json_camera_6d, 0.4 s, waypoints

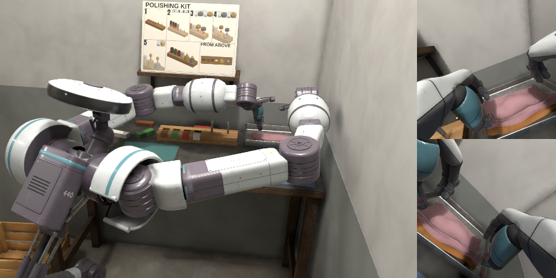R 413 -58 1740, 20 78 59, 8 -62 78, 37, tips 22 29 154, 29 87 154, 6 87 155. L 231 -74 1768, 24 78 58, -7 61 -79, 38, tips 21 -29 153, 30 -87 154, 6 -87 155. Base. Camera 1582, 3 -90 -43
{"right": {"position": [0.413, -0.058, 1.740], "rotation": [-0.976, 0.110, 0.188, 0.082, -0.616, 0.784], "gripper": 0.037, "thumb": [0.022, 0.029, 0.154], "index": [0.029, 0.087, 0.154], "middle": [0.006, 0.087, 0.155]}, "left": {"position": [0.231, -0.074, 1.768], "rotation": [0.969, -0.145, -0.198, -0.071, 0.608, -0.791], "gripper": 0.038, "thumb": [0.021, -0.029, 0.153], "index": [0.030, -0.087, 0.154], "middle": [0.006, -0.087, 0.155]}, "base": [0.000, 0.000, 0.000]}

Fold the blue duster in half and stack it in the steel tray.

{"right": {"position": [0.411, -0.095, 1.708], "rotation": [-0.976, 0.112, 0.186, 0.123, -0.420, 0.899], "gripper": 0.037, "thumb": [0.022, 0.030, 0.154], "index": [0.029, 0.087, 0.154], "middle": [0.006, 0.087, 0.155]}, "left": {"position": [0.230, -0.109, 1.728], "rotation": [0.969, -0.141, -0.203, -0.127, 0.419, -0.899], "gripper": 0.038, "thumb": [0.022, -0.029, 0.153], "index": [0.030, -0.088, 0.155], "middle": [0.006, -0.087, 0.155]}, "base": [0.000, 0.000, 0.000]}
